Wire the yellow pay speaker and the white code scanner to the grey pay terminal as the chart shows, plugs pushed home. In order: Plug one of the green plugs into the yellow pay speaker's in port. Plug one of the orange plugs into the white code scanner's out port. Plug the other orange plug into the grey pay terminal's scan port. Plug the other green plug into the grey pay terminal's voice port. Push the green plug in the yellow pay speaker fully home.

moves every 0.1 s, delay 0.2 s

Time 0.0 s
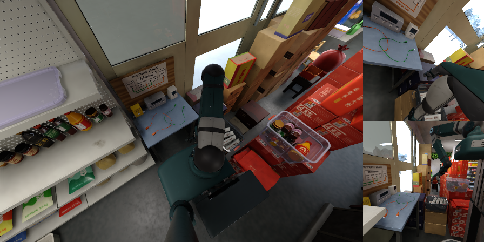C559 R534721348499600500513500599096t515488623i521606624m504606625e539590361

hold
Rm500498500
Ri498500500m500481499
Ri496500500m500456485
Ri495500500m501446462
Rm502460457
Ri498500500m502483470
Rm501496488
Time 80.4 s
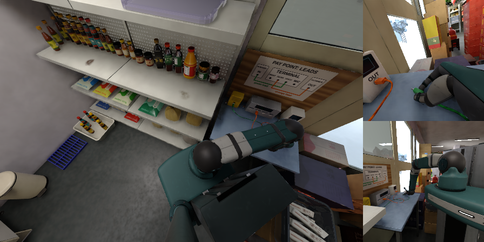C559 R699715339544555571585500447002t516535625i516560625m506543574e611611304

Ri501490497m500500497
Rm500500497
Rm500500497
hold
Rm500500497
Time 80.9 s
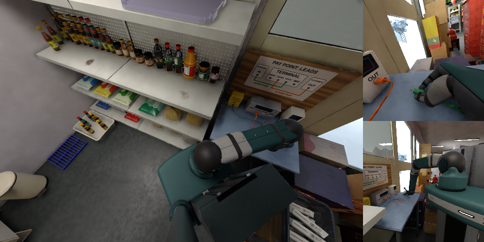C559 R699715339544555571585500447000t516536624i516559625m506543569e611611304

R500497500
R500484500m500500497
R499469502
R493461507500498500500t501510497i501489496m500501498
R486461515500497500500t502510497m500501498
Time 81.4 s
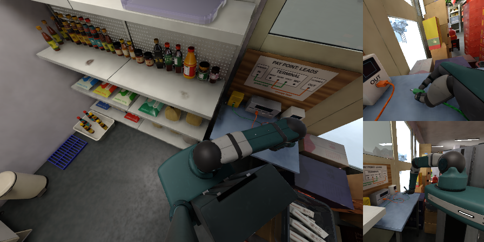C559 R699708339544554571585500447000t515536624i516559625m507544565e610605304

R476474525500495499500t502512496i502487495
R468490535500493499500t502514495i502485494m500501499
R464498539500492499500t502516494i503483493
R463500540500491500500t502514495i502485494
R463500539500491500500t503516495i503484494
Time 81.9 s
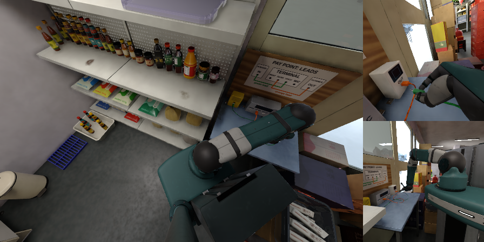C559 R685697353537554575590499456000t516537624i516558625m507545563e605592311

R464502539500491499500t502514496i502485495
R470509540500491499500t502512496i502488495
R477517539500492500500t502509497i502489496
R489522529501495500500t502508498i502491497
R499521517
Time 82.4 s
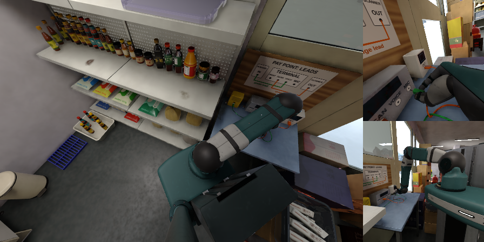C559 R669701374525554580596498471001t516536624i516559625m507545563e600593322

R502512508500499500500t501511497i501488496
R500504503t502513496i502486495
Rt501508497i501490497
hold
hold
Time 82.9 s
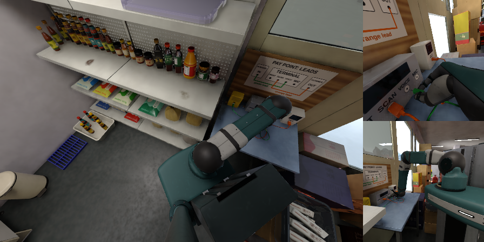C559 R668707379524554581596498473001t516536624i516559625m507545563e600600325

hold
R500499499
R501498499
hold
hold
hold
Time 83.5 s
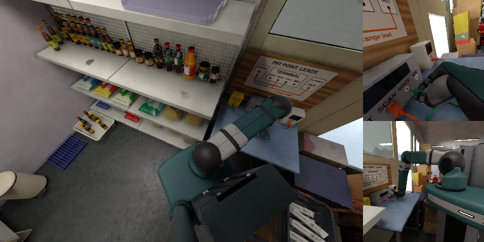C559 R669706378524554581596498473001t516536624i516559625m507545563e600599324

R502501504501500502500
R504501508501501503500
R503501508501500502500
R502500505
R502499503
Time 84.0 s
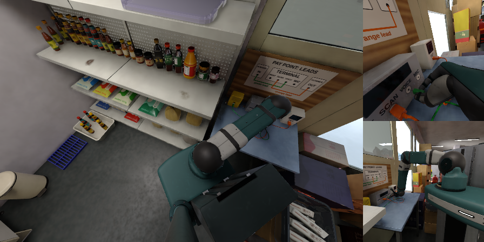C559 R670707381522554581596501473001t516536624i516559625m507545563e600600325

R502499504
R502500503
hold
Rt502511497i502488496
Rt503513496i503486495
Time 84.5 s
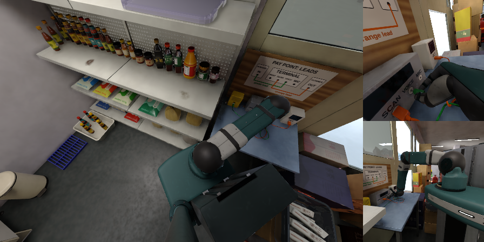C559 R671707382522553582596501473001t516536624i516559625m507545563e600601326

Rt503517494i503482492
R500500502t504526489i505474487
R500500503t505529487i506471485
R500500505500499500500t505529486
R501500506
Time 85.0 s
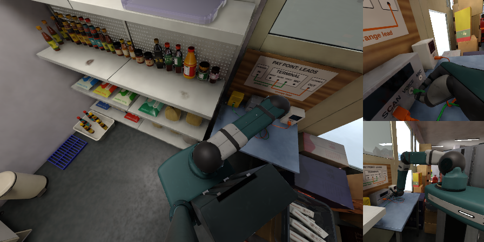C559 R671706383522553582596501473000t516537624i516557625m507545563e600601326

R502501507
R502500507
R502500508500499500500
R503500509
R504500510
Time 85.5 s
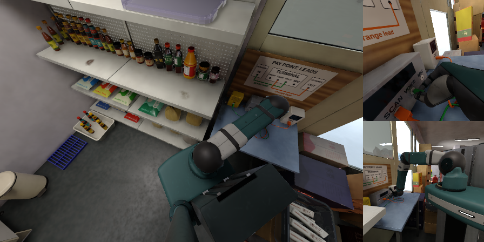C559 R671707385521554582596502474000t516537624i516558625m507545563e600602327

R504500511
R502500509
Rt504530486
hold
hold
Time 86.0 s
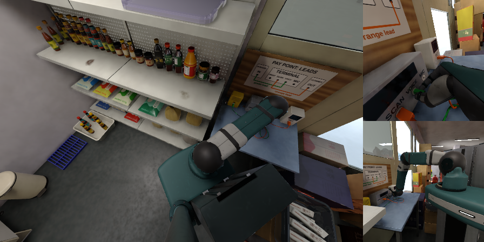C559 R672707386521554582597502474000t515537624i516558625m507545563e600602327

R502500505t502516494i503485494
R501500502500500500500t501500500i500499500
R500500500t500498500i500502500
R499499499500500500500t500496500i499504500
R498495496t500491500i499509500m500500502
R497490492500501500500t500490500i499510500m500498506
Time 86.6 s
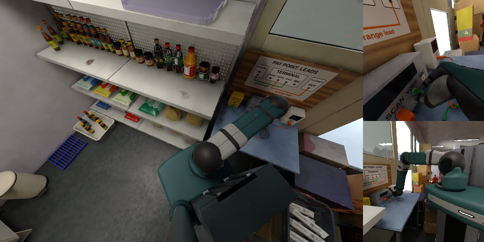C559 R672706385521554582596502474004t515534624i516560625m507545563e599601326

R495483488t500494500i500505500m500499504
R494479487500501500500m500499506
R496486492m500500505
R498495498m500500505
hold
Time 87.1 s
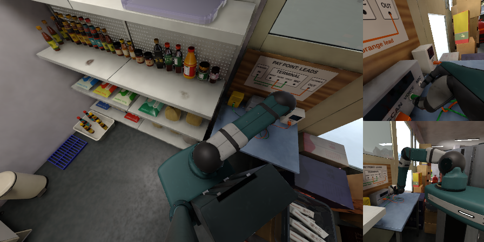C559 R670699379523554581596502472016t515525624i515568625m507543570e599592324

R500500501m500500502
R497500502501500501500t500499500i500501500
R480498507504501508500t501506499i501495499
R462496514508502515500t500502500i500498500
R453495517509503518500t501508498i501492498m500500499
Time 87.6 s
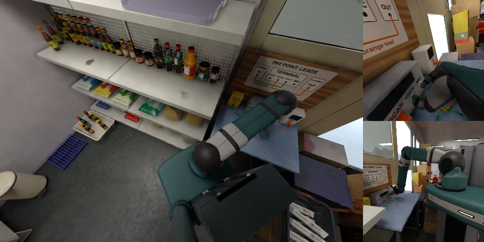C559 R666698381520553582596507471015t515526624i516568625m507543574e597590325

R452497518509503519500t499498501i499502501m499500501
R452500520508504519500t500507499i500494499m500500499
R452503522507504519500t499496501i499504501m500500501
R452506523505504519500t500497501i500502501
R453508523504504518500
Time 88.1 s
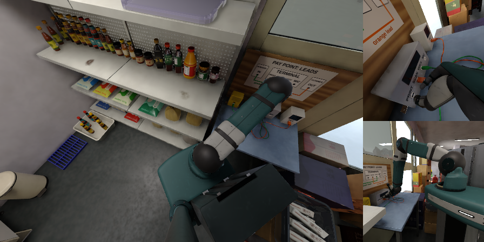C559 R640697391510544589584544469007t515532623i516563624m507543573e587581332

R453510523504504518500i500501500
R456511523503504516500
R471510518501501510500
R486508513
R494508511500498501500
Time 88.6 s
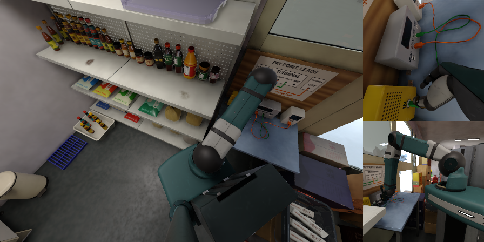C559 R619702402504540592566568468013t515527625i516566625m507543574e578580341

R495509510500498500500
R495508510500498500500
R496507509500498500500
R498505505
hold
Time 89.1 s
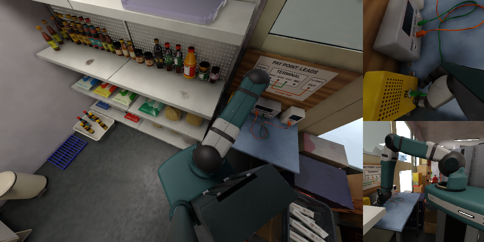C559 R615707407500540592566568470013t515527625i516566625m506543574e576585344

hold
hold
Rt500506500i500496500
hold
Rt500506500i500496500
Rt500505500i500496500
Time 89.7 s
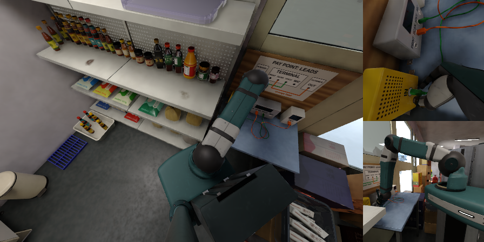C559 R615707408500540592566568470008t515531625i516564625m506543574e576585344

Rt500505500i500496500
Rt500500499i500495500
Rt500499499i500495500
Rt501507498i501495498
Rt501518495i502487494m500500497
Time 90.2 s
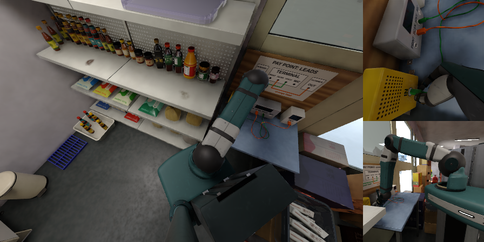C559 R615707408500540592566568470003t515533624i516559626m506543574e576585344

Rt503526491i504479490
Rt503527489i505477489m500500497
Rm500500497
Rm500500497
Rm500500497
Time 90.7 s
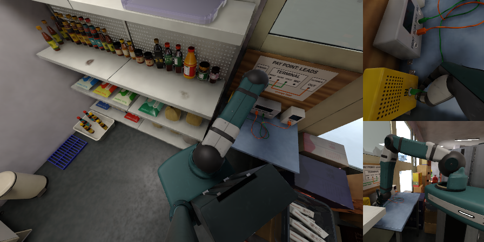C559 R615707408500540592566568470000t515537624i516558625m507544570e576585344

Rm500500497
R500500501t504530486i506473486m500500497
R500500502i506472486m500500497
R501499504t504531485m500500497
R502499506m500500497
R502499508m500501498
R503499510500499500500i506471485
R503499509
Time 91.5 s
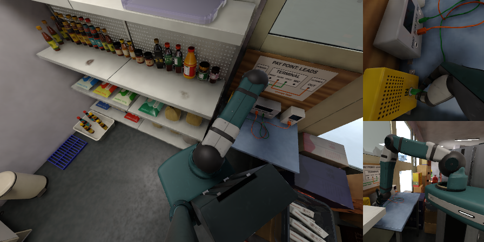C559 R616707409500540592566569470000t514538624i516558625m507544564e576585345

R503499509
R503499509
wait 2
R502499505t505526488i505474487
R501500502500500500500t503511495i502487495m500499504
R500500500t502494500i500504500m500497507
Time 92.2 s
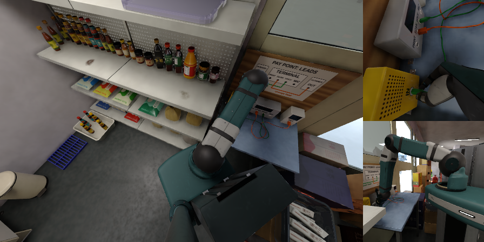C559 R616707409500541591566569470000t513538624i516558625m507545563e576585345

R500499499t501488501i499510501m500499506
R501496495500501500500t501487501i499511501
R502493489500502500500t501491501m500500502
R505488484500503500500t500497500i500502500m499500502
R506483480500503500500m499500502
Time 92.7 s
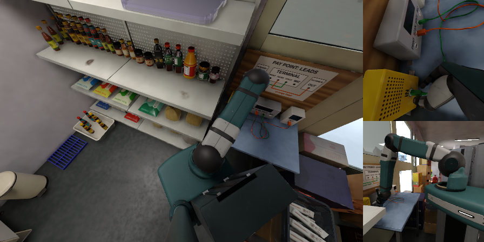C559 R616705406501541591565569468016t515525624i515569626m507543570e576583343

R500476478500502500500t500501500m500500502
R492471476500502500500m500500502
R488468474
R488467474500501500500m500501502
R490472478500501500500
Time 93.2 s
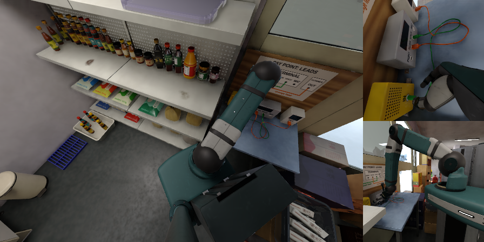C559 R615692394505541591564569466016t515525624i515569626m506543573e574568335

R491479484500501500500
R495488492
R498496498
hold
hold
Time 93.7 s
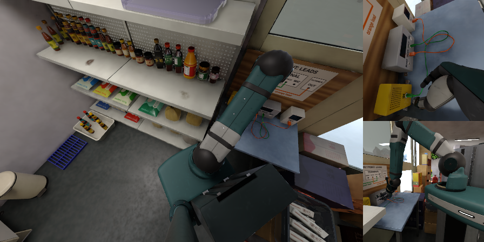C559 R611682386506541591564568465016t515525624i515569626m506544575e571558329

hold
hold
R500500500
hold
hold
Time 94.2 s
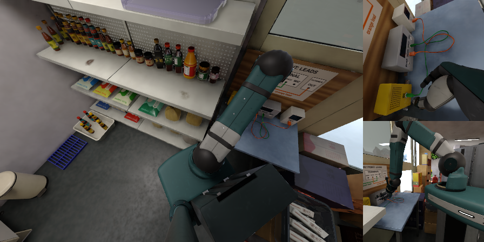C559 R611682386506541591564568465016t515525624i515569626m506544575e570559329

hold
hold
hold
hold
hold
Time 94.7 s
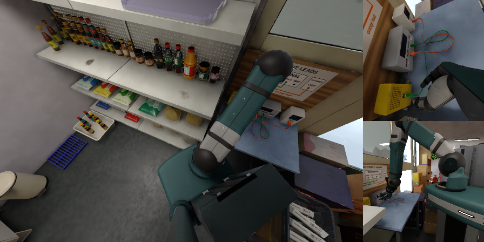C559 R611682386506541591564568465016t515525624i515569626m506544575e570559329

done
